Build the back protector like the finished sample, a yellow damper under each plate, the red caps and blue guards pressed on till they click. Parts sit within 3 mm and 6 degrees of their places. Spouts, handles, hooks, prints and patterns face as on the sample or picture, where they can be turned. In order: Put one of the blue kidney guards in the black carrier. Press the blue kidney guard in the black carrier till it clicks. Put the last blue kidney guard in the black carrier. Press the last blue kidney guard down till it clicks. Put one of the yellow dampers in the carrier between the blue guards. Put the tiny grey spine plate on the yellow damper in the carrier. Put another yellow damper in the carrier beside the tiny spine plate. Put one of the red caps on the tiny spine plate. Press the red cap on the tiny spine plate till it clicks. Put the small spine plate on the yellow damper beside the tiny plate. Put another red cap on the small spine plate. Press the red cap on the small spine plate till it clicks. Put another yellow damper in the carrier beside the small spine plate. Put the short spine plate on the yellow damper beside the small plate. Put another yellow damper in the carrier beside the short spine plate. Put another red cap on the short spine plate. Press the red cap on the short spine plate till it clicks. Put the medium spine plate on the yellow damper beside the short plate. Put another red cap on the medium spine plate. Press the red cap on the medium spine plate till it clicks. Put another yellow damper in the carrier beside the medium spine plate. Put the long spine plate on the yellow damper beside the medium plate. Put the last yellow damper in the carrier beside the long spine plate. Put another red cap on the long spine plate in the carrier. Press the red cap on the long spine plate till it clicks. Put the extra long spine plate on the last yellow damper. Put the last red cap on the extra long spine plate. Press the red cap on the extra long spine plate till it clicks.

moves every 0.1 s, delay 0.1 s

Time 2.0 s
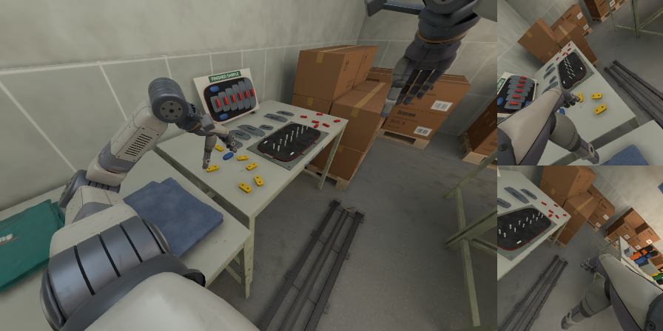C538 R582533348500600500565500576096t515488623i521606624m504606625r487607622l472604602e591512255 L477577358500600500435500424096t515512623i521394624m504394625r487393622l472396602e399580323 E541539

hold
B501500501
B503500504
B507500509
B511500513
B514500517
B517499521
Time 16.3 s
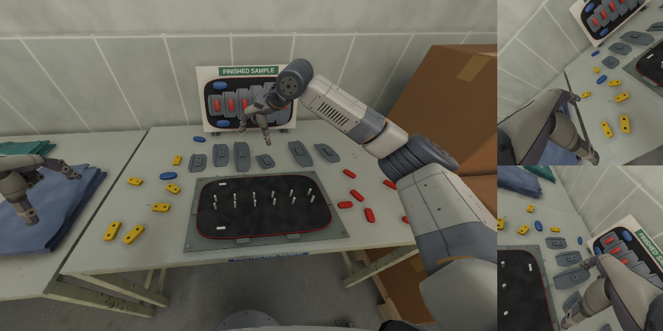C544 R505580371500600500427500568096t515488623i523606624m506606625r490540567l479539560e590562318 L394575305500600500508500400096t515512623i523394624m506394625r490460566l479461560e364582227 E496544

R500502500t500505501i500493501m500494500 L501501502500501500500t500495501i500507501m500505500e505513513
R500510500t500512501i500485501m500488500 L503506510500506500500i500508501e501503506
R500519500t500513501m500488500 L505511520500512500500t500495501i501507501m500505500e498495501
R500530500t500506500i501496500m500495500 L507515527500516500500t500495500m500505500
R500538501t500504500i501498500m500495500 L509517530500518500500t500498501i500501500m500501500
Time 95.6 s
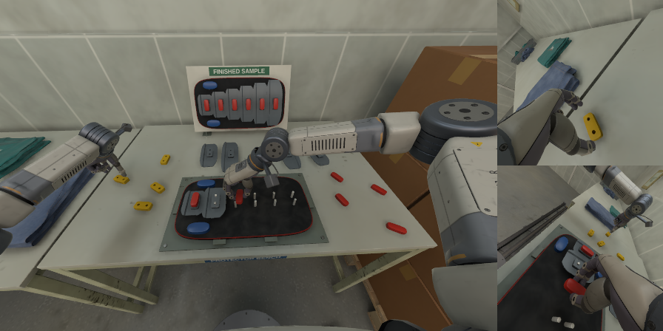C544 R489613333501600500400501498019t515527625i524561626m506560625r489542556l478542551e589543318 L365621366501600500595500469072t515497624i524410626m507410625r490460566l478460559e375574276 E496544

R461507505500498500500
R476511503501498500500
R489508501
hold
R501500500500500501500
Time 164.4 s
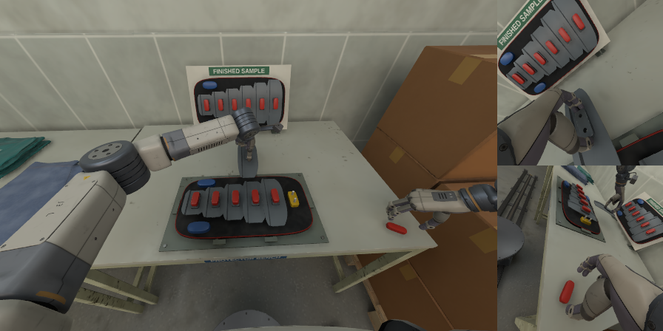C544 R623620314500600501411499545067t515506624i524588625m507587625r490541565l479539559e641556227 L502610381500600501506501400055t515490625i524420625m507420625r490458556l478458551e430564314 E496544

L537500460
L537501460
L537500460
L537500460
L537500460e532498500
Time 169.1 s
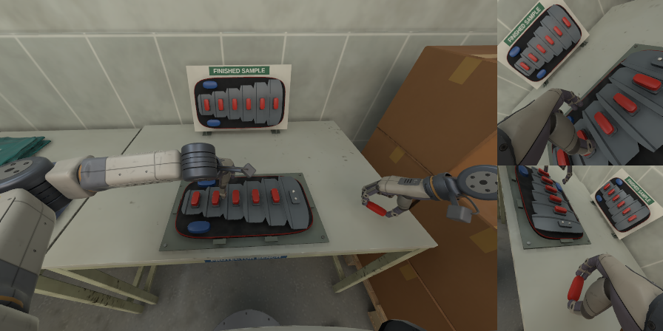C544 R597612323501600500434501575048t515514624i524577625m506577625r490542557l479541552e641554229 L481608339500600500486500401070t515496625i524411625m507410625r490460566l479461559e396564301 E496544

R446500517500519501500
R446501518500519501500 L500500501
R447500518500519500500
R446500517500519500500e490504566
R446500517501519500500e482502572
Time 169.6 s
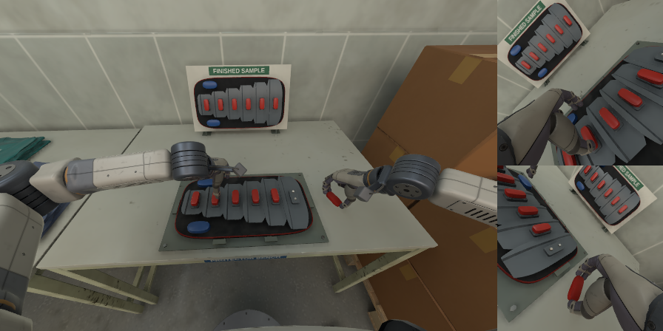C544 R567612331501600499462501593048t515514624i524577625m506577625r490542557l478541552e641555253 L477608339500600500485500401070t515496625i524411625m507410625r490460566l479461559e391564297 E496544

R447500517501518500500
R450501517500517500500
R461507513500515501500
R475511508500511501500
R489509503500506500500
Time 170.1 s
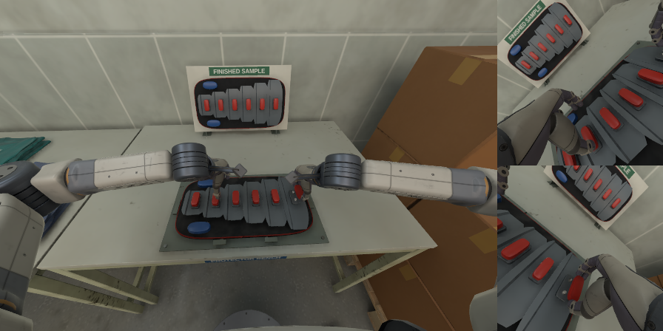C544 R543615339500600500491500600048t515514624i524577625m506577625r490542557l478541552e627559288 L478608339500600500485500401070t515496625i524411625m507410625r490460566l479461559e392564297 E496544

hold
hold
R500500499t500515498r500501499l500500499
hold
R500502500
R501505501500499500500
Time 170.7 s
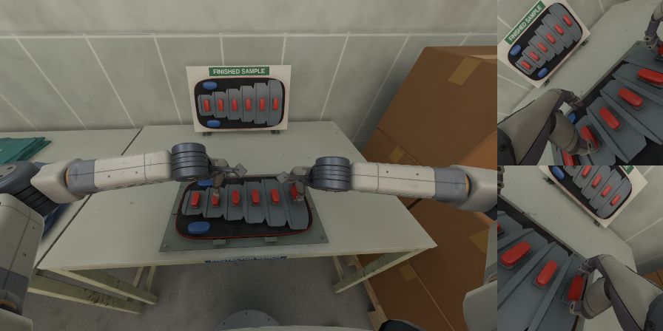C544 R541617340500600500494500600048t514514624i524577625m506577625r490543556l478542551e623560293 L478608339500600500485500401070t515496625i524411625m507410625r490460566l479461559e392564297 E496544

R501506501
R501505500
R500505500
R500505500e499499501
hold
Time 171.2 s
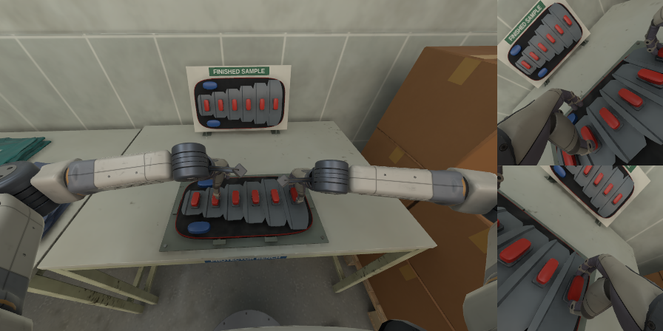C544 R541619340500600500494500600048t514514624i524577625m506577625r490543556l478541551e623561292 L478608339500600500485500401070t515496625i524411625m507410625r490460566l479461559e392564297 E496544

R500501500
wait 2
R500500500t500508499i500496499m500496499
R500498500t500499500i500499500m500499500
R500496500t500498500i500502500m500502500
R500493500t500496500i500504500m500504500
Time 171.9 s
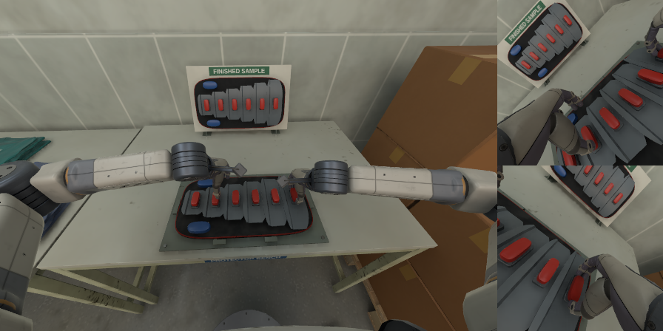C544 R541619340500600500494500600049t514513624i524578625m506578626r490543556l478541551e623560293 L478608339500600500485500401070t515496625i524411625m507410625r490460566l479461559e392564297 E496544

R500491498t500494500i500508500m500508500r500499502l500499501
R500490494t501496500r500497503l501498505
R501491488i500503500r500498506l501499504
R501494483t501500500m500501500r500499504l501498504
R501500480l501499504
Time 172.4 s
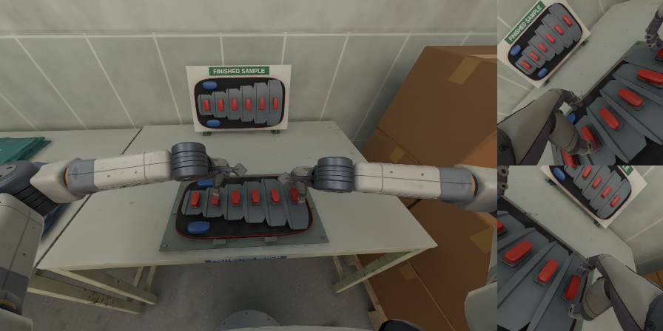C544 R541615337500600500494500600063t515508624i524586625m506586626r490540560l478540554e624559291 L478608339500600500485500401070t515496625i524411625m507410625r490460566l479461559e392564297 E496544

R500505482t500501500r500500502l500500504
R500508489r500500502
R500510497r500500502
R500512500r500500502
R500517499r500500502
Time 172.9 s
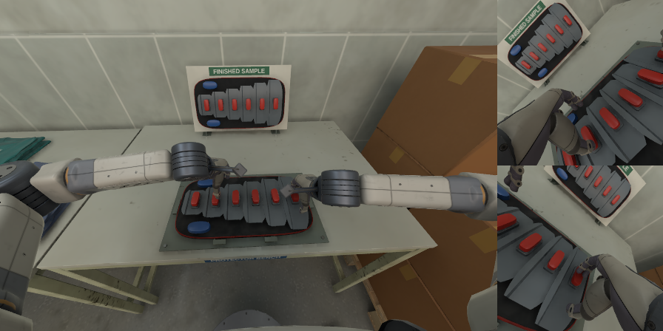C544 R542617331500600501494499600062t515508624i524585625m506585625r490540564l478539559e625560290 L478608339500600500485500401070t515496625i524411625m507410625r490460566l479461559e392564297 E496544

R501522499498500500500r500500502
R501525499e498505502
R501525499
Ri500502501
Rm501503503
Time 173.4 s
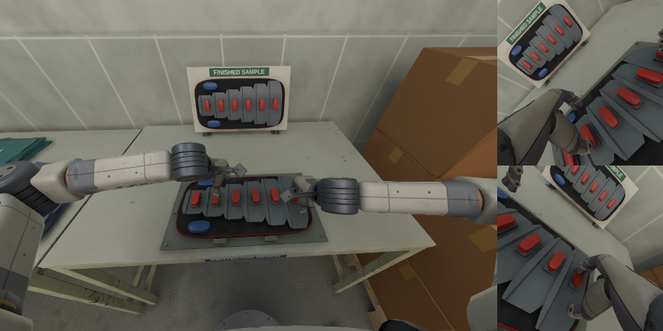C543 R541618332499600507494493600061t515508624i523584624m505584624r490540566l478539559e626561291 L478608340500600500485500401070t515496625i524411625m507410625r490460566l479461559e392564299 E496544

Ri501503502m502503503
R502522499m502504504 L499501504
R502513499 L491499503
R503503500i501504501m502504503 L480498502
R508489502 L468495501
